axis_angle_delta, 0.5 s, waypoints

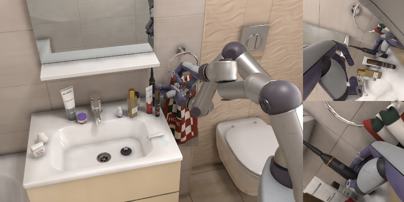R 626 -427 919, 95 30 -1, 30 -95 -1, 23, tips 17 31 137, 24 70 138, 6 70 138, -13 69 133. L 497 -270 1068, 64 8 -77, -44 86 -28, 9, tips 17 -29 113, 25 -73 114, 6 -36 98, -11 -31 88. Camera 356 778 1735, 18 -80 -57, -98 -22 -1

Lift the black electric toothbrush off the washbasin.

right position: -6.0 2.3 0.2; rotation: 0.53 0.34 0.77 1.2; gripper: 0.8; thumb: 0.5 4.3 -1.9; index: -0.2 -2.6 -1.1; middle: 0.0 -1.2 -0.5; ring: 0.0 -0.5 -0.2
left position: 0.0 0.0 0.0; thumb: 0.0 0.0 0.0; index: 0.0 0.0 0.0; middle: 0.0 0.0 0.0; ring: 0.0 0.0 0.0
